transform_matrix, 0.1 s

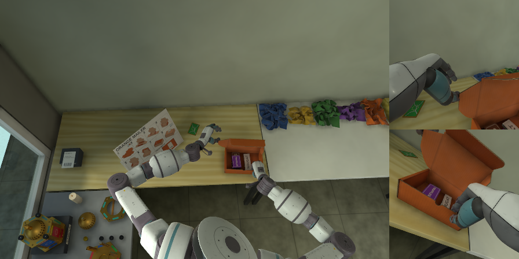R 674 -99 867, 18 6 -98, 95 26 19, 0, tips 21 49 153, 30 67 154, 6 67 155. L 800 180 989, 47 -51 -72, -88 -23 -42, 35, tips 22 -31 152, 30 -86 155, 5 -86 154. Base. Camera -18 67 2578, 45 15 -88, 29 -96 -1
right matrix: -0.261 0.948 0.183 0.674 0.965 0.255 0.058 -0.099 0.008 0.192 -0.981 0.867; gripper: 0.000; thumb: 0.021 0.049 0.153; index: 0.030 0.067 0.154; middle: 0.006 0.067 0.155
left matrix: -0.052 -0.879 0.473 0.800 -0.830 -0.225 -0.510 0.180 0.555 -0.419 -0.718 0.989; gripper: 0.035; thumb: 0.022 -0.031 0.152; index: 0.030 -0.086 0.155; middle: 0.005 -0.086 0.154
base: 0.000 0.000 0.000

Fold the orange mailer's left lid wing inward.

right matrix: -0.261 0.948 0.184 0.674 0.965 0.255 0.058 -0.099 0.008 0.193 -0.981 0.866; thumb: 0.025 0.078 0.140; index: 0.029 0.050 0.147; middle: 0.007 0.056 0.150
left matrix: -0.055 -0.877 0.477 0.795 -0.834 -0.222 -0.505 0.178 0.549 -0.425 -0.719 0.989; gripper: 0.036; thumb: 0.022 -0.029 0.153; middle: 0.005 -0.086 0.155
